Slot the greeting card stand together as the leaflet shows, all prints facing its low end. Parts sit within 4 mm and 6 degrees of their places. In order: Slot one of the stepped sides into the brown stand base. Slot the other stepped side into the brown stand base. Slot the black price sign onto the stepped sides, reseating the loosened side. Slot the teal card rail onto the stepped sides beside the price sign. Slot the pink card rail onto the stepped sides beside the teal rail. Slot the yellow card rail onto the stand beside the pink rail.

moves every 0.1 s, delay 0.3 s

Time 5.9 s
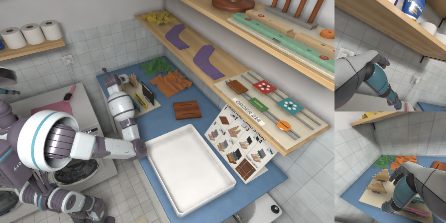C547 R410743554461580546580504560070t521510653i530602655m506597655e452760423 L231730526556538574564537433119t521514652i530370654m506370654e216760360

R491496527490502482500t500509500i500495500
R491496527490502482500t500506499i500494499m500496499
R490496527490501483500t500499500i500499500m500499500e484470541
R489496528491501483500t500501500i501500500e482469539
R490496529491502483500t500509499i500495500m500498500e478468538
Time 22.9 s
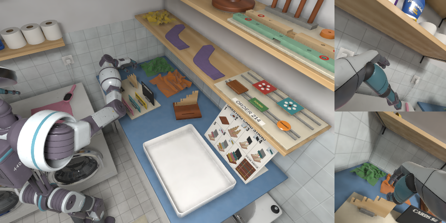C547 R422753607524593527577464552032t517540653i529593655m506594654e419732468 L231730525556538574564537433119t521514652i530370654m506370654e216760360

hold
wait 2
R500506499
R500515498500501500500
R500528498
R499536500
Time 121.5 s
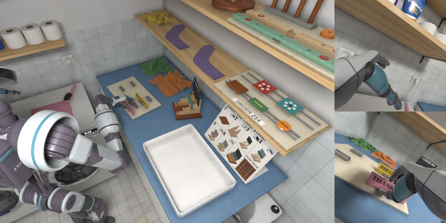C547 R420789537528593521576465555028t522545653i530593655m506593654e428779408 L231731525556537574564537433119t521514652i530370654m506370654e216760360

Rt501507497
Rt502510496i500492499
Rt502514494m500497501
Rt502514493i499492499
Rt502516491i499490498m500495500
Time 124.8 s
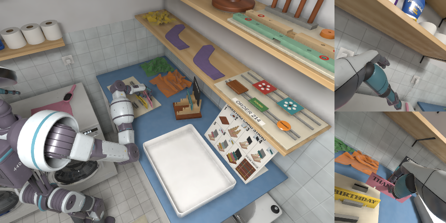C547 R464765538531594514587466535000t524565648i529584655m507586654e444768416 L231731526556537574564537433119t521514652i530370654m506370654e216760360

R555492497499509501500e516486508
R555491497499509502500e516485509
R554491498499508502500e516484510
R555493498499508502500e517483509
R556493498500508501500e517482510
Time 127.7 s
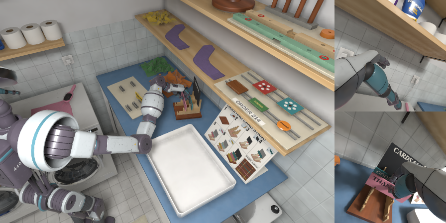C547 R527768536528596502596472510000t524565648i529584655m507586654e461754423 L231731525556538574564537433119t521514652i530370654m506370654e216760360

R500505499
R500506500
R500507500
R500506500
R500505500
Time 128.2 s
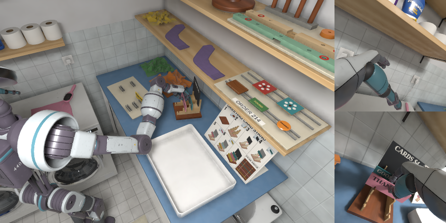C547 R527770536528596502596472510000t524565648i529584655m507586654e460755422 L231731525556537574564537433119t521514652i530370654m506370654e216760360

R500506500
R499506500
R499506500
R500506500
R500507500
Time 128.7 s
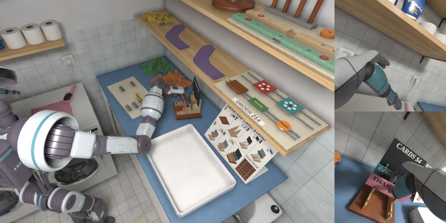C547 R527773536528596502596472510000t524565648i529584655m507586654e460756422 L231731525556538574564537433119t521514652i530370654m506370654e216760360

R500505500
R500504500
R500503500
hold
hold
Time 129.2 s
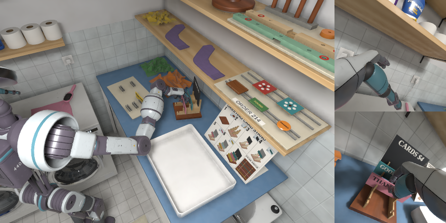C547 R527776536528596502596472510000t524565648i529584655m507586654e459756421 L231731526556538574564537433119t521514652i530370654m506370654e216760360

hold
Rt497486504i500507500m500507500
Rt497484505i500506500
Rt497483505i499505499m501506499
Rt498490502i500506500m500504500
Rt499499500i500503500m500501500
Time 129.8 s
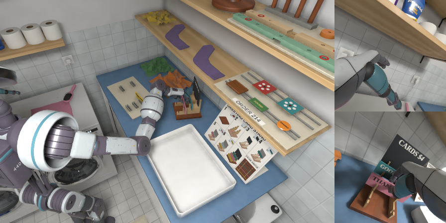C547 R527776536528596502595472510008t523560650i529587655m507589654e459757421 L231731525556538574564537433119t521514652i530370654m506370654e216760360

Rt500503499m499499501
Rt500504499
Rt500501500
Rt499497500i501500500
Rt499496501m499500500
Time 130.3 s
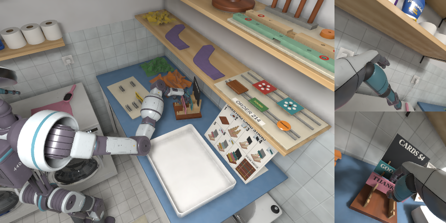C547 R527776536528596502596472510023t520550652i529593655m507593654e459756421 L231731525556537574564537433119t521514652i530370654m506370654e216760360

Rt499496501
hold
R500499500
R500492500t500499500
R498483500e505495501
R487476502500498500500
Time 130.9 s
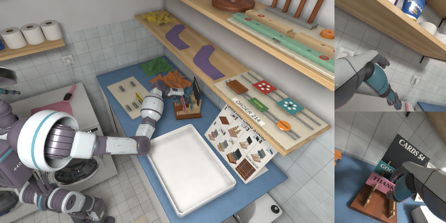C547 R527776536528596502596472510026t519546653i530593655m506593654e459756421 L231731525556537574564537433119t521514652i530370654m506370654e216760360

R474476504499496500500
R459487507499494500500
R449498510499492500500
R444506511499491501500e484513498
R445505512499490501500e486511498
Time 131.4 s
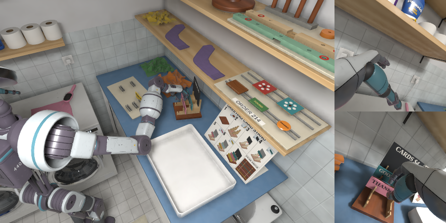C547 R520767537528596503595472514027t519545653i530593655m506593654e458756422 L231731525556537574564537433119t521514652i530370654m506370654e216760360

R445505513499489500500e485510498
R444505514500488499500e484510499
R444502514501488499500e485510499
R444502514501488499500e485509500
R445501514501488498500e485509500
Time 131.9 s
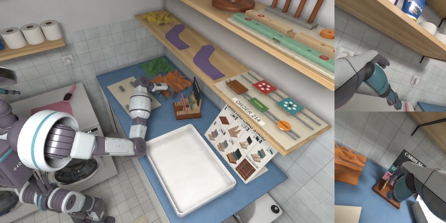C547 R491769543528596507591472531027t519545653i530593655m506593654e450762421 L231731526556537574564537433119t521514652i530370654m506370654e216760360

R445499515502488498500e485507501
R445502514502489498500e484507502
R447502513503490498500e483507503
R453509511502492499500e483508501
R464517508501495499500e485507500
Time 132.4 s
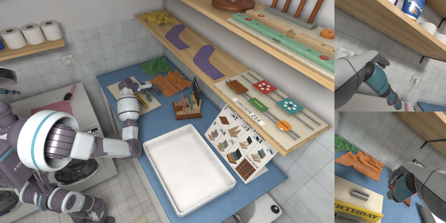C547 R462769550529594515581467549027t519545653i530593655m506593654e442767421 L231731526556538574564537433119t521514652i530370654m506370654e216760360

R481519505
R494516502
R500510500
R500506499
hold
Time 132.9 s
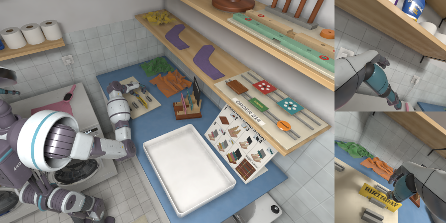C547 R444774555530593520575464555027t519545653i530593655m506593654e436769422 L231731526556537574564537433119t521514652i530370654m506370654e216760360

hold
hold
hold
hold
hold
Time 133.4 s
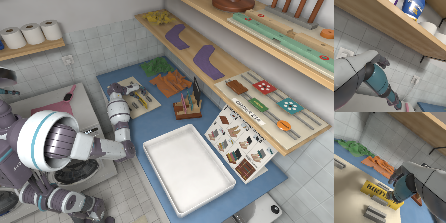C547 R444777555529593521575464555027t519545653i530593655m506593654e436770421 L231731526556537574564537433119t521514652i530370654m506370654e216760360

R500506500501500500500
R500513501
R500522500
R500525500
R500523500
R500515500
R500505500
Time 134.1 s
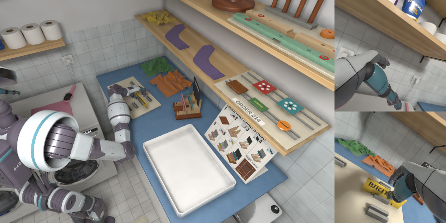C547 R444783555529593521575464555027t519545653i530593655m506593654e434772418 L231731525556538574564537433119t521514652i530370654m506370654e216760360

hold
R500501500
hold
hold
hold
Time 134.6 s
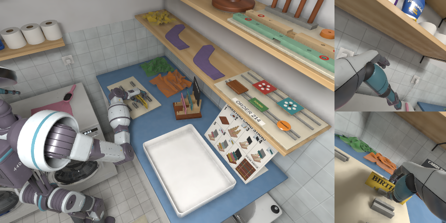C547 R444789555529593521575464555027t519545653i530593655m506593654e434773417 L231731525556537574564537433119t521514652i530370654m506370654e216760360

Rt504520493i500494500m500493500
hold
Rt504518493i500494500
Rt502509496i500493500
Rt502509495i500493500m500498500
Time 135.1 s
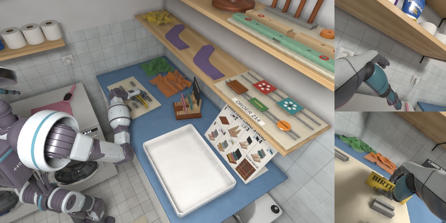C547 R444789555529593521575464555008t522560649i530589655m506587654e434773417 L231731525556537574564537433119t521514652i530370654m506370654e216760360

Rt503512493i500493500m500496500
Rt504515492i500492499m500495500
Rt504517490i499490498m501494499
Rt504516490i499489497
Rt504516490m501494497
hold
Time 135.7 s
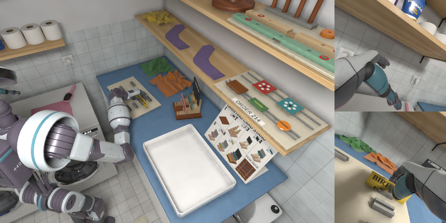C547 R444789555529593521575464555000t524567645i530585656m506586655e434773417 L231731525556537574564537433119t521514652i530370654m506370654e216760360

hold
R500491500e503497503
R500483500e504496505
R500477500e504495506
R500480500500501501500e502496506
R500484500
R500491500
hold
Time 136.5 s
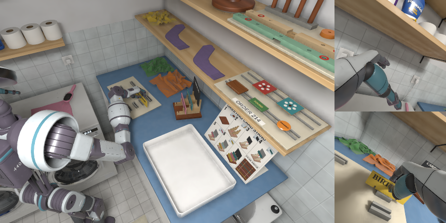C547 R444782555529593522575464555000t525568644i530586656m507586654e435771419 L231731526556538574564537433119t521514652i530370654m506370654e216760360

hold
hold
hold
R503494503
R509489507
R523490517
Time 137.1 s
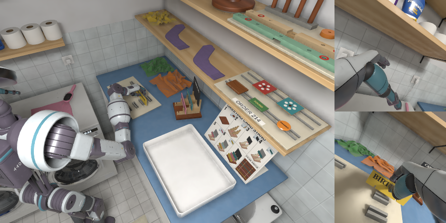C547 R444779555529593521576464554000t525568644i530586656m507586654e435770420 L231731526556538574564537433119t521514652i530370654m506370654e216760360

R537497525
R547501528
R550502527e519482515
R553501523
R554500518
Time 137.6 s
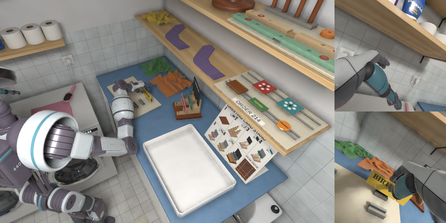C547 R457776564529593521576464555000t525568644i530586656m507586654e439765427 L231731526556538574564537433119t521514652i530370654m506370654e216760360

R552498512499500501500
R546497507496502502500
R531497505492504505500
R516498504488506508500
R508498504485507510500
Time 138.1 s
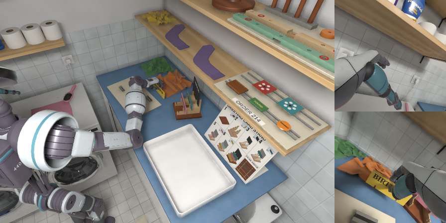C547 R483776573527595517577467555000t525568644i530587656m507586654e447755434 L231730525556537574564537433119t521514652i530370654m506370654e216760360

R506498503485508510500
R507498502485508510500
R508499502485508510500
R509498502486510510500
R509498502489511508500
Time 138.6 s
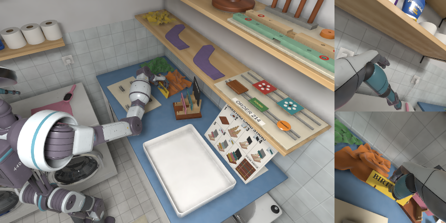C547 R488776574511599491587495549000t525568644i530587656m507586654e444741451 L231731526556538574564537433119t521514652i530370654m506370654e216760360

R508497500496511502500
R508497497504510494500
R506499495509508489500
R504499495512505486500
R503498496512503484500e507531474
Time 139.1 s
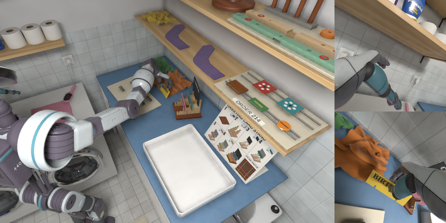C547 R492775573500597478594507532000t525568644i530587656m507586654e441726463 L231731526556538574564537433119t521514652i530370654m506370654e216760360

R501500496512501484500
R500500497512500484500
R501501496511501484500
R504500495511501484500
R510499491510500486500
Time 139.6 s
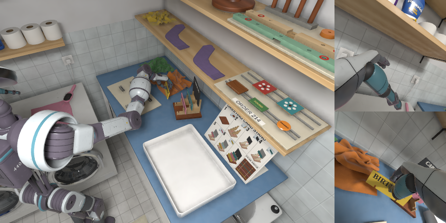C547 R495775572525597498594476525000t525568644i530587656m507586654e444741451 L231731526556537574564537433119t521514652i530370654m506370654e216760360

R523496480506500491500
R534492468
R535489458
R529492452e531511455
R520494448
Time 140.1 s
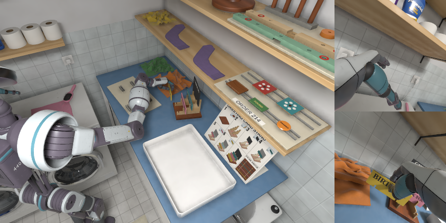C547 R502773567543590510587456519000t525568644i530587656m507586654e448749441 L231731526556537574564537433119t521514652i530370654m506370654e216760360

R514496447
R507504452499500500500
R504510461
R502514478
R501515492e502503491
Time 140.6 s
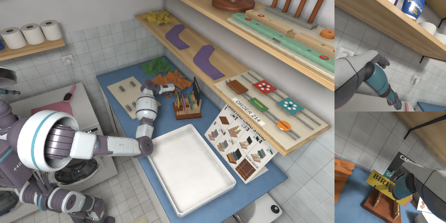C547 R515770541543589511587455520000t525568644i530587656m507586654e463755418 L231731525556537574564537433119t521514652i530370654m506370654e216760360

R499511500
R499507501
hold
hold
hold
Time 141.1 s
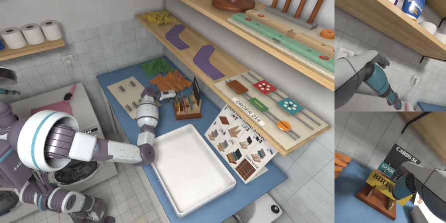C547 R516776533543590510587455520000t525568644i530587656m507586654e466759407 L231731526556538574564537433119t521514652i530370654m506370654e216760360

hold
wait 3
R501501500
R501503500500499500500
R501504500
R501505499500499500500
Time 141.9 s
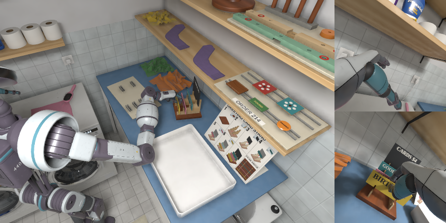C547 R516776533543590510587456520000t525568644i530587656m507586654e466759407 L231731526556537574564537433119t521514652i530370654m506370654e216760360

R501505500
R500506500
R499505500
R500505500
R500505500
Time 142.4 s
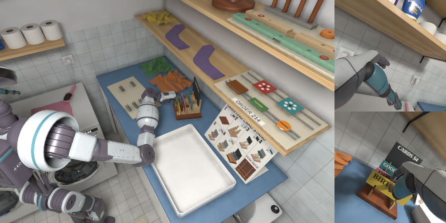C547 R516778533543590511587456521000t525568644i530587656m507586654e466759406 L231731525556538574564537433119t521514652i530370654m506370654e216760360

R500506500
R500507500
R500506500
R500505500
R500505500
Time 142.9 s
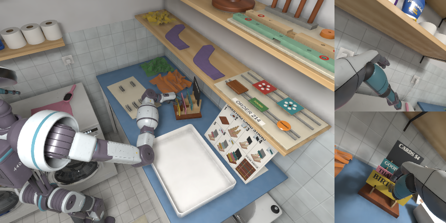C547 R516781533543590511587456521000t525568644i530587656m507586654e465760406 L231731526556538574564537433119t521514652i530370654m506370654e216760360

R500506500
R500506500
R500506500
R500506500
R500506500
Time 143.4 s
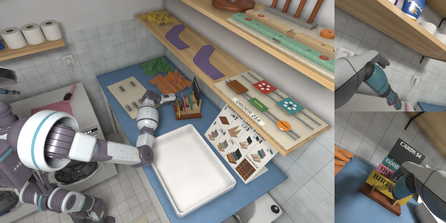C547 R516784533543590511587456521000t525568644i530587656m507585654e464761406 L231731526556537574564537433119t521514652i530370654m506370654e216760360

R500504500
hold
hold
Rt496487506i500504500m500507500
Rt497484506i500507500m500506499
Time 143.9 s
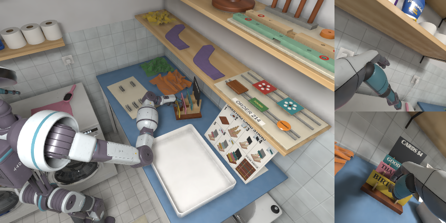C547 R516787533543589511587455521000t525569644i530587656m507586654e463761406 L231731525556537574564537433119t521514652i530370654m506370654e216760360

Rt498482507i500507500m501506499
Rt499485504i500504500m500504500
Rt498486503i500499500m499501501
Rt497487502i500497499m499499501
hold
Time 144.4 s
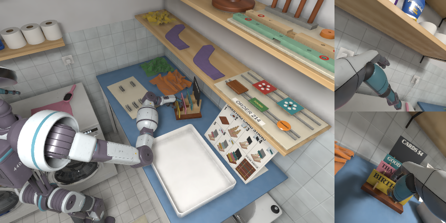C547 R516787534543590511587456521022t523551651i530594656m507593653e463761406 L231731526556538574564537433119t521514652i530370654m506370654e216760360

hold
Rt499498500
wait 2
R500493500
R499485499e506495500
R496471499
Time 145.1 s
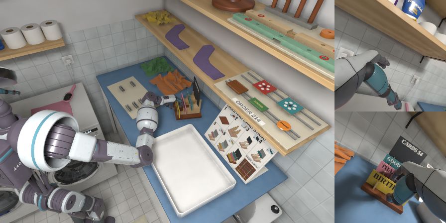C547 R516787533543590511587456521033t519537653i530591655m506592654e463761406 L231731526556537574564537433119t521514652i530370654m506370654e216760360

R490463499499500501500
R477462499
R466467498
R462474497e494502506
R465478496500500499500e495502505
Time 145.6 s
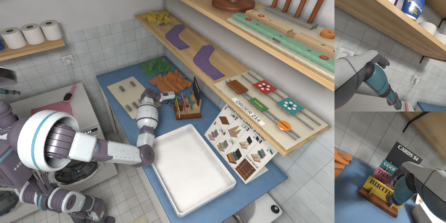C547 R513774533543590510587456521033t519537653i530591655m506592654e465759407 L231730525556537574564537433119t521514652i530370654m506370654e216760360

R475484496e496502503
R485492497e497502502
R494496499
hold
hold
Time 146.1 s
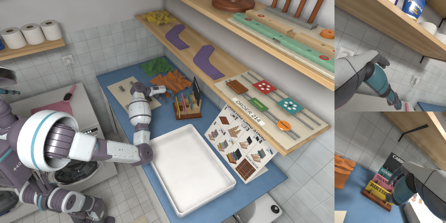C547 R497763531543589511587455521034t519537653i530591655m506592654e463760409 L231731525556538574564537433119t521514652i530370654m506370654e216760360

hold
hold
hold
hold
hold
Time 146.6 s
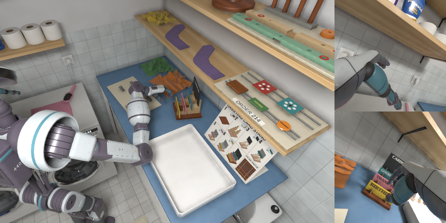C547 R496762531543590511587456521034t519537653i530591655m506592654e463760409 L231731526556537574564537433119t521514652i530370654m506370654e216760360

hold
hold
hold
hold
hold
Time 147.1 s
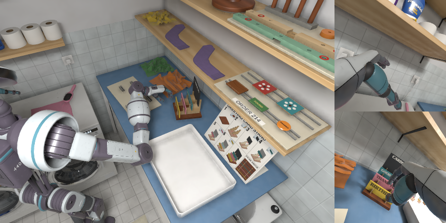C547 R496762531543590511587456521034t519537653i530591655m506592654e463760409 L231731526556537574564537433119t521514652i530370654m506370654e216760360

done
